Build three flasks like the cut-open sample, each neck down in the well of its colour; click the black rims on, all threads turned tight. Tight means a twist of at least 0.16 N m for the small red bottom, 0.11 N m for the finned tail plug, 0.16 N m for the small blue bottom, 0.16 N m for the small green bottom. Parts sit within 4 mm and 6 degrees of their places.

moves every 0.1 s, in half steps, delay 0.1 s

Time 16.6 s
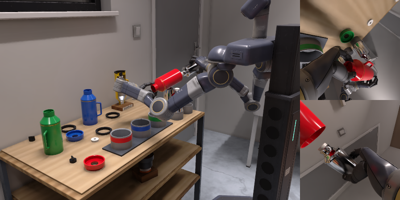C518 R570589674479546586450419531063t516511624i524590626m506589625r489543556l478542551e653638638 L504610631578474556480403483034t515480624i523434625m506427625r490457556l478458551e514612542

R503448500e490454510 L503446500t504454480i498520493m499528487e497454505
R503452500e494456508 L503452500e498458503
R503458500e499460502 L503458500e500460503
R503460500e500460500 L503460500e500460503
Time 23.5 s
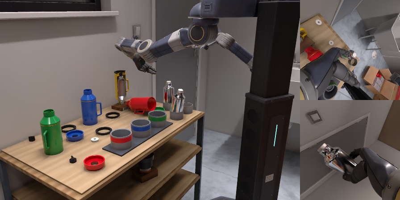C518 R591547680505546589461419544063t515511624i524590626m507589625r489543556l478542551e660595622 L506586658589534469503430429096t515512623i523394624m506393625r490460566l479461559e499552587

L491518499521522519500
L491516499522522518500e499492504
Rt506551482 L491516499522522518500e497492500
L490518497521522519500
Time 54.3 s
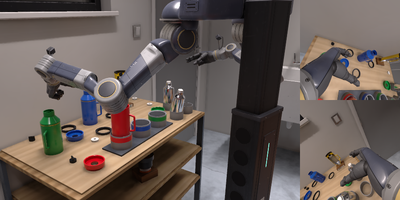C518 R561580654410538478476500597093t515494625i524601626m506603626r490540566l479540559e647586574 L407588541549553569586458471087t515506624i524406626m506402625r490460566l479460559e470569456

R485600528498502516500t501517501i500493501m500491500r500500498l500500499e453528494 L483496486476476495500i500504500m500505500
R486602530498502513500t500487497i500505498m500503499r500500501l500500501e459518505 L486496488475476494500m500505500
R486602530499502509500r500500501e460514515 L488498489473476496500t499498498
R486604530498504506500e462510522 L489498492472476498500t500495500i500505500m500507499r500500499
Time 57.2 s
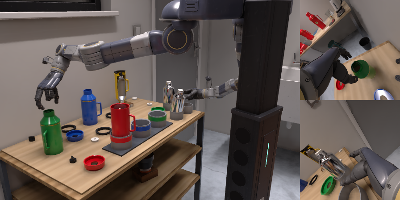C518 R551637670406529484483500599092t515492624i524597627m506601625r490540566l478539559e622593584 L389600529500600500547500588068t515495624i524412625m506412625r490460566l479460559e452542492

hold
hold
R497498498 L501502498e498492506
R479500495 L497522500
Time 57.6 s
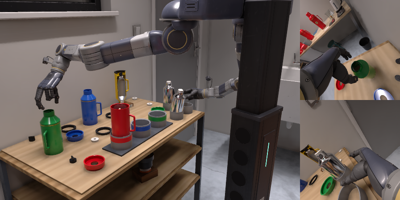C518 R551637671406529484483500599092t515492624i524597627m506601625r490540566l478539559e622593585 L389599530500600500547500588068t515495624i524412625m506412625r490460566l479460559e452542493

R460504491 L494542501
R449506489 L496548502
R448506487 L498538499
R452504488 L501520498
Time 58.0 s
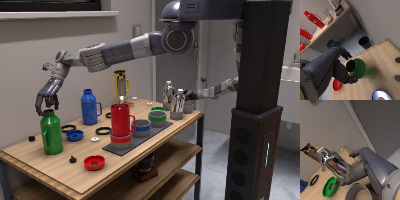C518 R541638669406529484483500599092t515492624i524597627m506601625r490540566l478539559e619594585 L388608530500600500547500588068t515495624i524412625m506412625r490460566l479460559e452545496

R459502488
R465502490 L504498498
R473502493
R486500495
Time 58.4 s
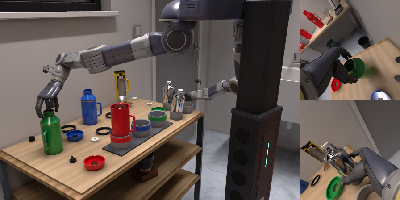C518 R533639667406529484483500599092t515492624i524597627m506601625r490540566l478539559e615594585 L387610530500600500547500588068t515495624i524412625m506412625r490460566l479460559e453546496

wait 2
R503498500
hold
Rt500504500i500502499m500495500 Lt500494500i500506500m500505500
Ri500502499
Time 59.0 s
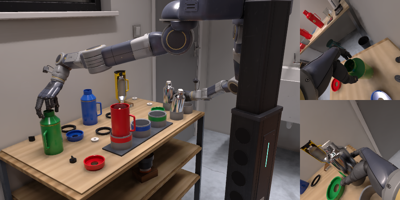C518 R531639667406529484483500599092t515492624i524597627m506601625r490540566l478539559e614594585 L388610530500600500547500588068t515495624i524412625m506412625r490460566l479460559e453546496

Rt500504500m500495500 Li500506500m500505500
Rt500504500i500504498m500495500 Lt500495500i500505500m500505500
Rt500504500m500495500 Lt500496500i500505500m500505500
Rt500504500i500507498m500495500 Lt500496500i500505500m500505500
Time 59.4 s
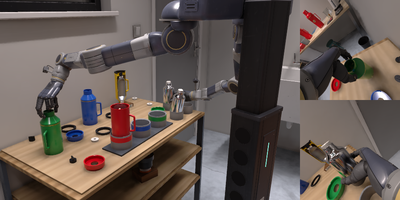C518 R531639667406529484483500599082t515498625i523595627m506595625r490540566l478539559e614594585 L387610530500600500547500588055t515489624i524419625m506418625r490460566l479460559e453546496

Rt500504500i501509498m500495500 Lt500496500i500505500m500505500
Rt500504500m500495500 Lt500496500i500504500m500505500
Rt500504500m500495500 Lt500496500i500504500m500505500
Rt500504500m500495500 Lt500496500i500504500m500505500
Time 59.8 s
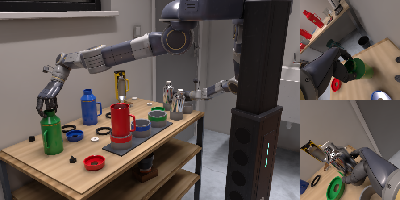C518 R531639667406529484483500599078t515503625i524602626m506589625r490540566l478539559e614594585 L387610530500600500547500588044t515484624i524425625m506424625r490460566l479460559e453546496

Rt500507500i500496501 Lt500501500i500501500m500499500
Rt501528498i499485504m500487498r500500498l501500498 Lt501482497i499507499m500508498r500499498l500500499
Rt503546491i498475504m500477495r500500497 Lt503463489i498516496m500516494r500500497l500500497
Rt504550487i498475502m499474493r500500497l501500497 Lt505451479i497524492m499524490r500500497
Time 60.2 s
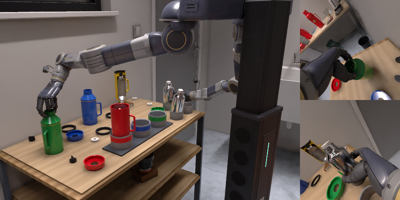C518 R531639667406529484483500599069t515507625i523595628m506587626r490540565l479539558e614594585 L388610530500600500547500588040t515481624i524427625m506426625r490460565l479460559e453546496

Rt503550486i499481500m499472492r500500497 Lt505454480r500500497
Rt504551485i499483500m499474493r500500497l500500498 Lt505453479i498526492m499526490r500500497l501499498
Rt504552485i499485500r500500497l500500498 Lr500500497l501499498
Ri499485500r500500497l500500498 Lr500500497l501499498
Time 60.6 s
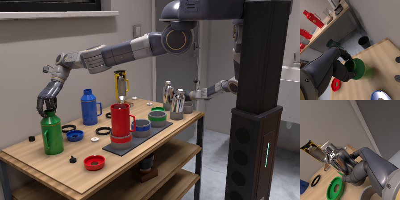C518 R531639667406529484483500599066t515506625i523589628m505585625r490540561l479539555e614594585 L387610530500600500547500588037t516479624i524428625m505426625r490460561l479460555e453546496

R501480498 L504486498503500500500r500499497l500500498
R501446498i500485500r500501497l500501498e530498492 L506466499507502497500
R502418497503500500500e543496491 L516456502513504495500i496525492r500499498l500500498
R503408495507500497500 L530458506521506491500
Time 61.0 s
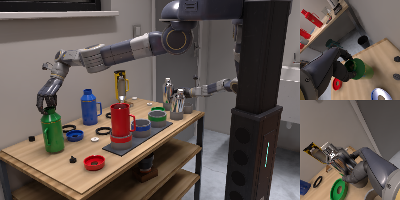C518 R531632667406530484483500599066t514506625i523589628m505585625r490540558l479540553e617595584 L388606530502600504548496588037t516480624i525428625m505426625r490459558l479459553e452545494

R503408495515500493500i499485500r499501499l500501498 L541466512528506485500
R503410492525500489500 L546472518530508485500r500499499l500499499
R503414490530500485500e542484503 L547478521530510485500
R505420486532502483500i499485500r500502499e546476511 L547482521530510482500
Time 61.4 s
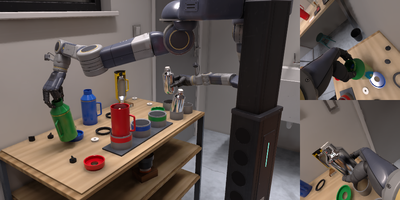C518 R531612666408538489483487598066t514506625i523589628m505585625r490541557l478541551e626593582 L397599535512596524551473582037t516480624i524428625m505426625r490459557l478459552e452545482

R507428483532504483500e548474515 L547484521530510482500r499499499
R505432479529504484500e542476513 L547484521528510481500e507514473
R506436475529502484500e519494494 L544486521528512481500e507514480
R505440472530504482500e489518470 L543486523528512481500e508518486
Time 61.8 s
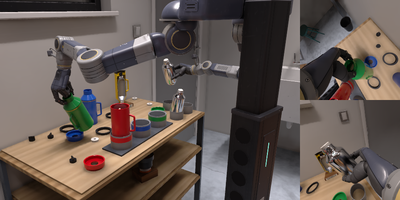C518 R532597663415552502482467593066t514506625i523589628m505585625r490543556l478541551e637588584 L408595540528586543552449569037t516480624i524428625m505426625r490458556l478458551e453548475

R504446471528506481500 L543488523527512480500
R505448472528506478500 L541488525528512478500
R506452470528506478500 L541488525528510478500
R508454469528508478500 L543490526525510479500
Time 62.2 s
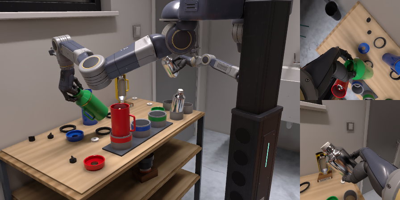C518 R533586657424563518479450584066t514506625i523589628m505585625r490543556l478541551e632594576 L418592546545570556547428551037t516480624i524428625m505426625r490458556l478458551e456553472

R508456469526508477500 L544490528525512479500
R504458466525508476500 L542488530526512477500
R503460465525510476500 L542490530526510477500e507518507
R501460464523510475500 L542490530525510476500
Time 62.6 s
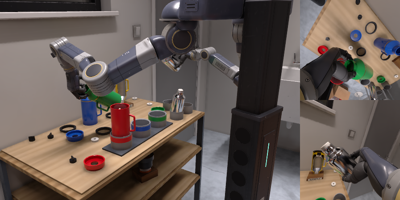C518 R535578652436569534475440576066t514506625i523589628m505585625r490543556l478541551e625598569 L426590552559552562539415535037t516480624i524428625m505426625r490458556l478458551e458559472

R501460464521508473500 L544492528525510476500t504453479
R501464464520508472500 L544492531525510476500
R498466464520508472500 L546490535523510475500
R497466463520508472500e491486555 L547490538523510475500
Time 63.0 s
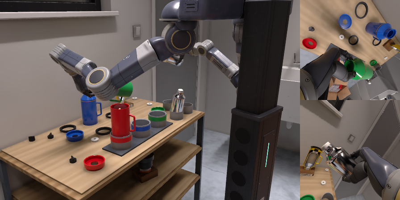C518 R535569643457574551465434567066t514506625i523589628m505585625r490543556l478541551e620599570 L437587561572525565521403513037t515480624i524428625m505426625r490458556l478458551e460564475

R494468464518508471500e486478568 L550490540523510475500
R491470464516508470500 L550490543521508473500
R488472465515508469500 L554490545522508472500
R485476462513506468500 L556488549522508472500
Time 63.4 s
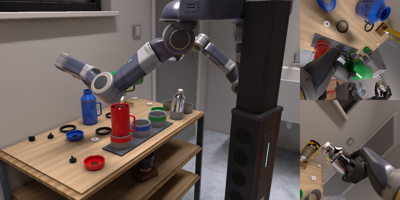C518 R533562636478574564454435560066t514506625i523589628m505585625r490543556l478541551e617595584 L448584570579499561502400496037t515480624i524428625m505426625r490458556l478458551e463569481

R479480463512506466500 L556488552520506475500e514520532
R477486467512506466500 L551490549518504478500
R476492468509504470500 L537492534512502484500
R477498474507502473500 L517494514
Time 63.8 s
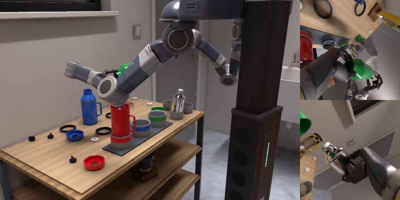C518 R529558629499571571441443557066t515506625i523589628m505585625r490543556l478541551e604586599 L460581581579476556483403482037t515480624i524428625m505426625r490458556l478458551e467575488

R484500481504502481500
R494500491 L502498497
Lt504453478i496526491
Rt504552485i499486500m501475494
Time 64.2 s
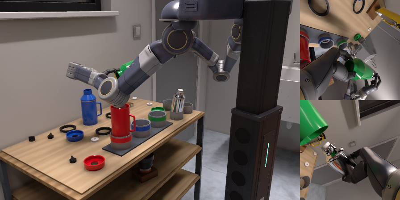C518 R526558626508569572436448556066t515506625i523589628m505585625r490543556l478541551e595582603 L460581582579474556482403481037t515480624i524428625m505426625r490458556l478458551e467576489

hold
hold
B500500499
B497505492
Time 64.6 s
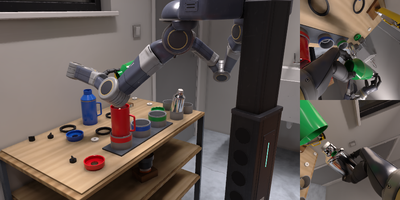C518 R526558626508569572436448556066t514506625i523589628m507585625r490543556l478541551e595582603 L460581582579474556482403481037t514479624i523428625m504426625r490458556l478458551e468576489

B493514480
B488523465
B483532453
B479539443
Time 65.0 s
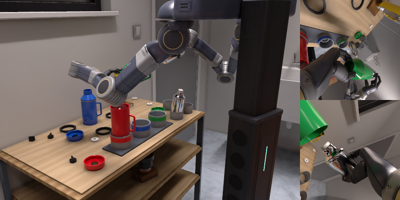C518 R533559623514569571440448562066t514506625i523589628m507585625r490543556l478541551e598582596 L464581584583475549481403483037t514479624i523428625m504426625r490458556l478458551e464576490

B478544435
B477547430
B476548429
B477547431
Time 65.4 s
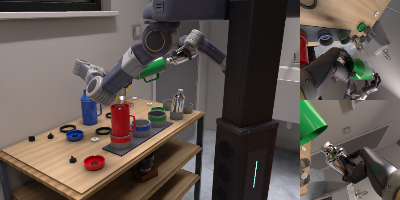C518 R548558608528569567454448572066t514506625i523589628m507585625r490543556l478541551e607582571 L473581584591474531477403487037t514479624i523428625m504426625r490458556l478458551e455576493

B479544436
B481538443
B484531453
B488522466
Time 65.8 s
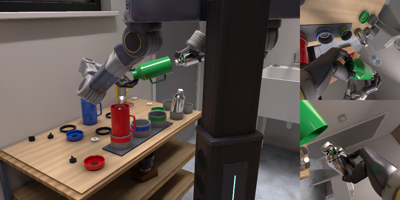C518 R559558593540569561468448580066t514506625i523589628m507585625r490543556l478541551e610582544 L480581584596474513475404492037t514479624i523428625m504426625r490458556l478458551e445575498

B493513480
Lt504453479
hold
hold
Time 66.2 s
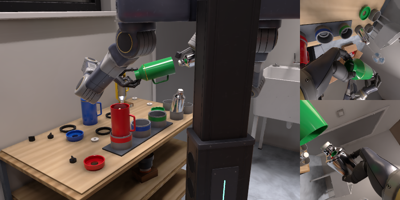C518 R562558589543569558473448581066t514506625i523589628m507585625r490543556l478541551e610582534 L483581584596474508475403493037t514479624i523428625m504426625r490458556l478458551e442575501

hold
L500496493501500498500
hold
L500498497
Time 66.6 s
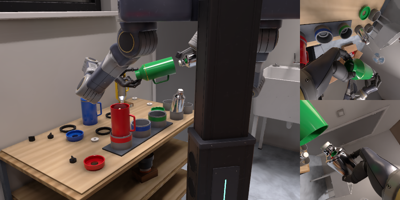C518 R562558590543569558473448581066t514506625i523589628m507585625r490543556l478541551e610582535 L483581584596474508475403493037t514479624i523428625m504426625r490458556l478458551e443576501

hold
hold
Rt505552485i499487500m499475495
R496500495
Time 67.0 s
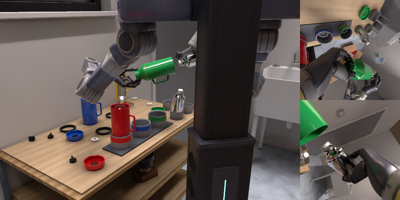C518 R562559590543569558473448581066t514506625i523589628m507585625r490543556l478541551e610582535 L483581585596474508475404493037t514479624i523428625m504426625r490458556l478458551e443576501

R478508487501504506500
R459516481500506510500
R446518483e450506504
R436516489500502503500e439512496
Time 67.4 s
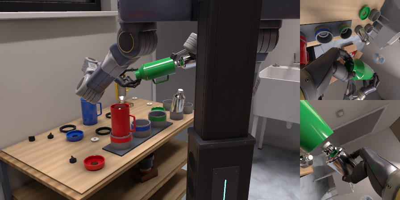C518 R555561587542570557477447582066t515506625i523589628m506585626r490543556l478541551e606583536 L483581584596474508475403493037t514479624i523428625m504426625r490458556l478458551e443576501

R431518490e433516487
R434518490e441510490
R444514492e454506492
R457510494e463504491
